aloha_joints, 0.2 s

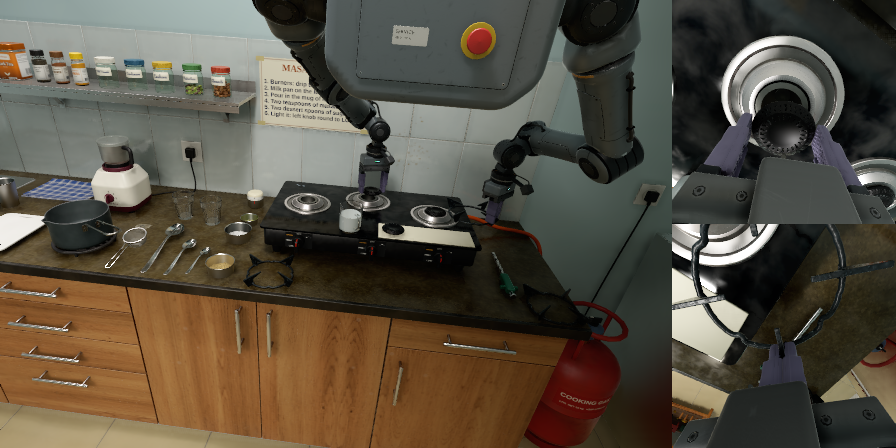R joints 15 34 -22 82 -84 -53 54, 412 -323 166, 0 -1 -100, 71 -71 1, 4. L joints 52 -6 -44 19 -54 -52 101, 569 53 161, -1 0 -100, 35 -94 0, 70. Torso joints 712. Base. Camera -713 83 693, 88 6 -47, 10 -99 6
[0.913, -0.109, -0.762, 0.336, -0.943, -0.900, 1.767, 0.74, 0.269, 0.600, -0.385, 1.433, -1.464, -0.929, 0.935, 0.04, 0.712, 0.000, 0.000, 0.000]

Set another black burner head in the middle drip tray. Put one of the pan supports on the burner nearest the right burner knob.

[0.943, -0.145, -0.719, 0.204, -0.817, -0.874, 1.607, 0.64, 0.409, 0.542, -0.564, 1.375, -1.452, -0.910, 1.050, 0.00, 0.712, 0.000, 0.000, 0.000]
